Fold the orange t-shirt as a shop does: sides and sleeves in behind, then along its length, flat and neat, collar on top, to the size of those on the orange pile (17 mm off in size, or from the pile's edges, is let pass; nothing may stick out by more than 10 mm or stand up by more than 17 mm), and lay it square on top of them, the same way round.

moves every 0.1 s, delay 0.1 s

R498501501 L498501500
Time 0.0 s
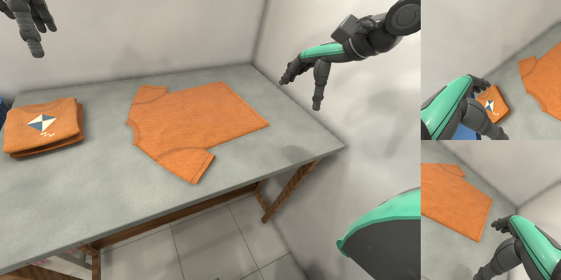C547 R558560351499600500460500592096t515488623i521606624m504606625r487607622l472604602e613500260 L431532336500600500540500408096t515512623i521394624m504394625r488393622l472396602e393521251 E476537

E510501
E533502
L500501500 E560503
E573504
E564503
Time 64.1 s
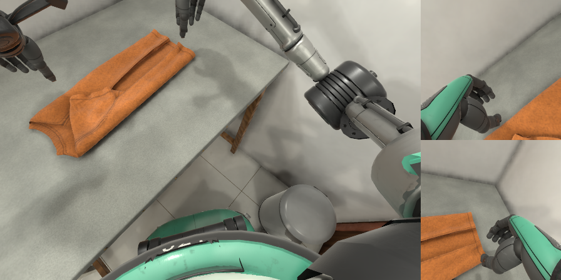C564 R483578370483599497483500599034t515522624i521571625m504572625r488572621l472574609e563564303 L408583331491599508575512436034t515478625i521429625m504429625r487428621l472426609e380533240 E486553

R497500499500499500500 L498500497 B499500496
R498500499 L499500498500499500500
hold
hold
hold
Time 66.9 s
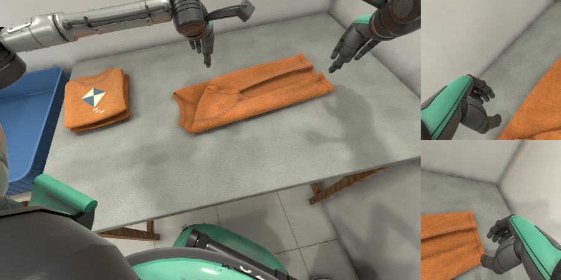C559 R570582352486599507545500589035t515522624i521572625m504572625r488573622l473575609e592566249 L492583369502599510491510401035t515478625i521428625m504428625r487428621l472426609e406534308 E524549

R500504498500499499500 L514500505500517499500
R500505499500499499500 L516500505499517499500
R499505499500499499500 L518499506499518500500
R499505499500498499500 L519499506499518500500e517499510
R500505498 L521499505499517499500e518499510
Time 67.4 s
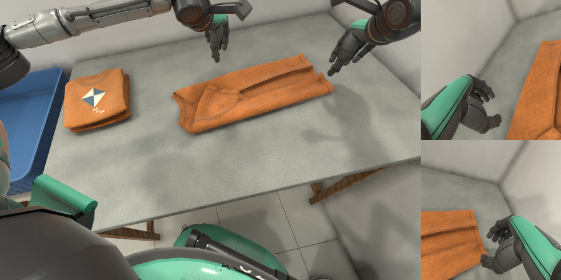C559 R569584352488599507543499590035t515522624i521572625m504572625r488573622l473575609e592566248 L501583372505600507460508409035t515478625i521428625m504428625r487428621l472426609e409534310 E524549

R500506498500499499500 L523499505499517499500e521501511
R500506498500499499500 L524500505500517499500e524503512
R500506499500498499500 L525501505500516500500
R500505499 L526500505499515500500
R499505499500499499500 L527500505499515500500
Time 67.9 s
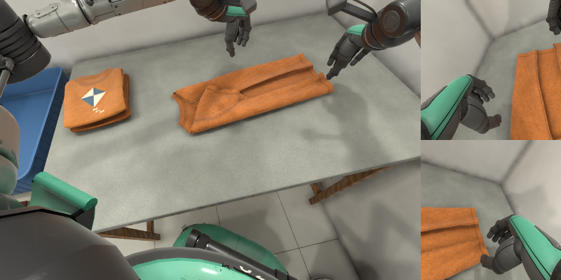C559 R570587352489599506540499592035t515522624i521572625m504572625r488573622l473575609e592567247 L515583376507600503434507425035t515478625i521428625m504428625r487428621l472426609e418534315 E524549

R499505498500499499500 L528500505499514500500
R499505498500498499500 L528500505500512500500
R500505499 L528501504500511501500
R500505499500499499500 L528502503500511501500
R499505499500499499500 L529504502500510500500
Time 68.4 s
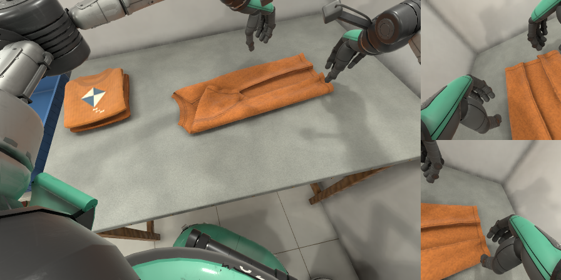C559 R570589352490599506538498592035t515522624i521572625m504572625r488573622l473575609e592568247 L530583379506600500418505442035t515478625i521428625m504428625r487428621l472426609e434535319 E524549

R499505498500499499500 L529507501500509500500
R499505498500499499500 L529509499500508501500
R500504498500499499500 L529510498500507501500
R500504499500499499500 L528511497500506500500
R499504499 L526511497500505500500
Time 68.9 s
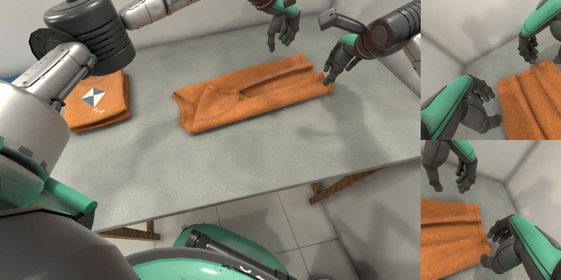C559 R570592352492600505536498593035t515522624i521572625m504572625r488573622l473575609e592569246 L546588380504600498411503455035t515478625i521428625m504428625r487428621l472426609e453539319 E524549

R499503498500499500500 L524510497500504500500
R499503498 L521509496501504500500
R499502499500499499500 L517507495501503500500
R499502499 L512505495500503500500
L505503494
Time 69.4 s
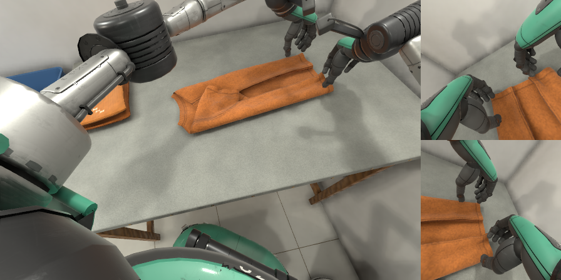C559 R570593352493600505535498594035t515522624i521572625m504572625r488573622l473575609e591569246 L558592381504600497408502462035t515478625i521428625m504428625r487428621l472426609e470540315 E524549

L500501494
hold
hold
R499502498 L496500494
R499504498 L496502494
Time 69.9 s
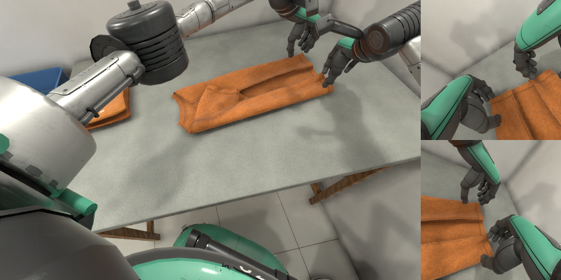C559 R570593352493600505535498594035t515522624i521572625m504572625r488573622l473575609e592569246 L559593381504600497408502462035t515478625i521428625m504428625r487428621l472426609e472540315 E524549

R499506499 L496505494
R499507499 L496506494
R499508499 L496506494
R500508498 L496506494
R499508498 L496507493
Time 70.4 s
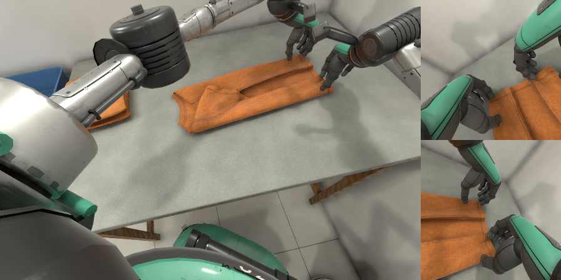C559 R569597352493600505535498594035t515522624i521572625m504572625r488573622l473575609e591570245 L559597381504600497408503462035t515478625i521428625m504428625r487428621l472426609e473542314 E524549

R499509498 L496507493500500501500
R499508499 L496506493
R500507499 L496505492
R499506499 L495505492
R499505499 L495503492
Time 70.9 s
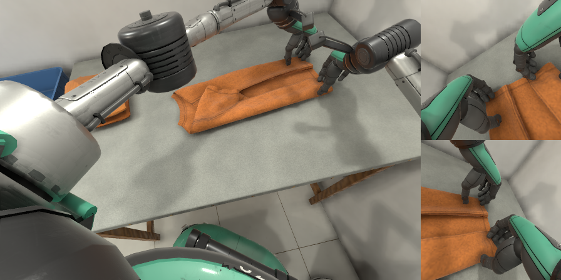C559 R569601352493600505535497594035t515522624i521572625m504571625r488573622l473575609e591572244 L559601381503600497407502462035t515478625i521428625m504428625r487428621l472426609e475543313 E524549

Rm500501500 L495502492
R499503498
Ri500501501
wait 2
R498503499500500501500t500504500i500496500m500496500r500496500l500496500 L494501493t500495500i500505500m500504500r500504500l500505500
Ri500494500r500495500 Lm500505500
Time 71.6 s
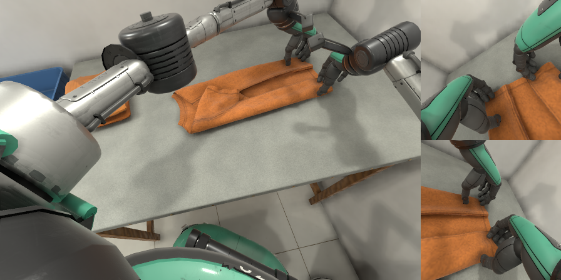C559 R569601352493600506535497594034t515522624i521571626m504571625r488572622l473574609e591572244 L559601381503600497407502462034t515477624i521429625m504428625r487428621l472427609e475543313 E524549

R497503499t500504500m500496500r500495500l500496500 L493501493499500499500t500495500i500505500r500504500l500505500
R496503499t500504500i501493499m500496500r500495500l500495500 L492501493t500494500i500506500m500505500r500504500l500505500
R496503498499499501500i501493499m500496500r500495500 L492501493i500506500m500505500r500504500l500505500
R497503498500499502500t500503500i500493499m500496500r500495500l500495500 L492501494t501494500i500506500m500505500r500504500l500505500
R497503498t500503500i500495500m500496500r500495500l500495500 L493501494499499499500t500494500i500506500m500505500r500504500l500505500
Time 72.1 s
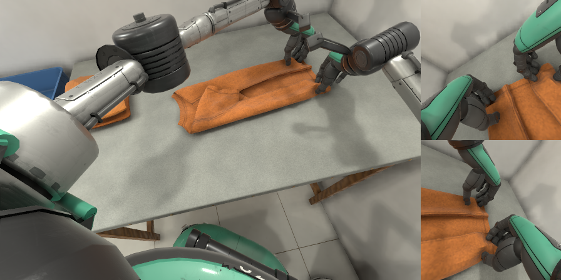C559 R568601352491599507534497594022t515528624i521564625m504565625r488564622l473567609e590572244 L558600380504600496407502462020t515471625i521437626m504436625r487435621l472435609e472544314 E524549

Rt500504500i500495500m500496500r500495500l500495500 L493501494t500494500i500506500m500505500r500504500l500505500
R497503499499500501500t500504500i500494500m500496500r500495500l500495500 L493501494t500494500i500507500m500505500r500504500l500505500
R496503499t500504500i500493499m500495500r500495500l500495500 L493501494t500493499i500507499m500506499r500505500l500505500
R497503498500500501500t500504500i500493499m500495500r500495500l500495500 L494501494t500493499i500508499m500506499r500505500l500505500
R497503498t500504500i500493499m500495500r500495500l500495500 L495501495499500500500t500493499i500507499m500506500r500505500l500505500e514497495
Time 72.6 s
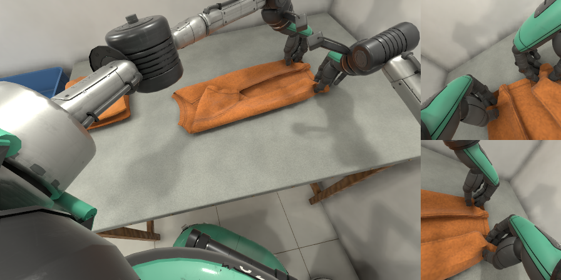C559 R567600352490599507534497594011t515532624i521558626m504559625r488556622l473558609e590573244 L556600379505600495408502461005t515464625i521446626m504443625r487442621l472443609e468545315 E524549

Rt500505500i500494500m500495500r500495500l500495500 L496501495i500506499m500505500r500505500l501506500e516497494
Rt500505500i500494500m500495500r500495500l500494500 L496501495t500494500i500506499m500506500r500505500l501506500
Rt500506500i500493499m500494500r500495500l500494500 Lt500493499m500507499r500505500
Rt500507499i500492498m500496499r500496500 Lt501496499i500504499m500502499r500505500l500503500
Rt500507499m500499499 Lt502478492i498512495m501507496r500505500
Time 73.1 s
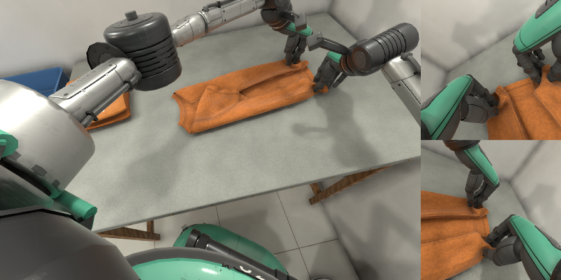C559 R567600352490599508534496594005t515534626i522553626m503555626r487548622l472550610e590573244 L556600379505600494408502462001t514463626i522449626m504446627r487450622l473450609e469543315 E524549

Rt502521493i498488496m501493497 Lt505462482i497520491m501512494
Rt504537483i497480491m501489495l500499500 Lt507452471i496527486m501515492
Rt507547471i496472485m501485492 Li497528485
Rm501485492
Rm503485493
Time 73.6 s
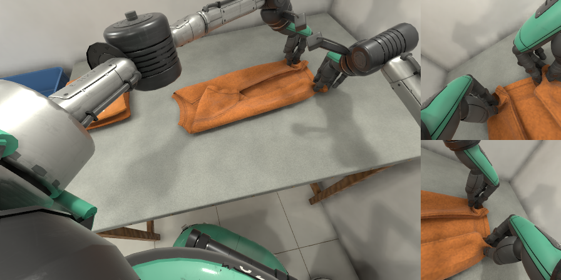C559 R566600352490599507534497594001t514537625i522553626m501554625r487547622l472549610e590573244 L556601379505600494408502462000t515461625i522448626m504447626r487453622l472451609e469543315 E524549

hold
Rt507546472i496471485m503484493
hold
hold
Rt507547472
